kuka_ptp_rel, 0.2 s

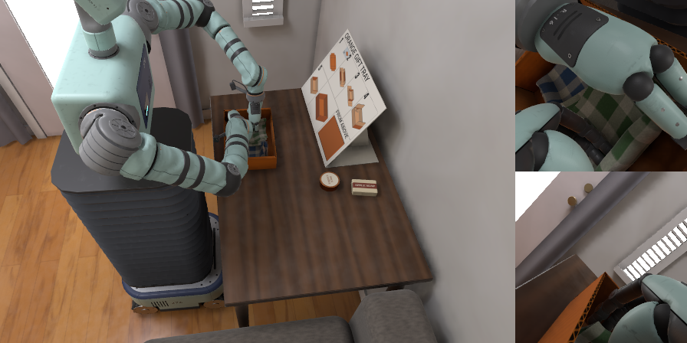R joints 54 4 -85 72 78 -21 -21, 301 223 26, -2 34 -94, -4 94 34, 18, tips 12 24 105, 18 54 106, 3 54 105. L joints 46 59 -72 104 90 -64 -18, 374 223 27, -1 35 -94, -4 94 35, 17, tips 13 -24 105, 18 -54 106, 4 -54 106. Torso joints 296. Base. Camera 316 -791 1063, 4 61 -79, 100 -8 -1

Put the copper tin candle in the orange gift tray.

R: PTP_REL {A1 -0.04, A2 0.07, A3 0.14, A4 0.33, A5 -0.64, A6 -0.23, A7 0.72}
R: GRIP(22.1)
R: SET_thumb({thumb_x -0.1, thumb_y -2.8, thumb_z -0.2})
R: SET_index({index_x 0.0, index_y 2.9, index_z 0.0})
R: SET_middle({middle_x 0.0, middle_y 2.9, middle_z 0.0})
L: PTP_REL {A1 0.09, A2 -0.06, A3 -0.01, A4 -0.02, A5 0.05, A6 -0.08, A7 0.08}
L: GRIP(22.4)
L: SET_thumb({thumb_x -0.1, thumb_y 3.2, thumb_z -0.1})
L: SET_index({index_x 0.0, index_y -3.2, index_z 0.0})
L: SET_middle({middle_x -0.1, middle_y -3.4, middle_z 0.1})
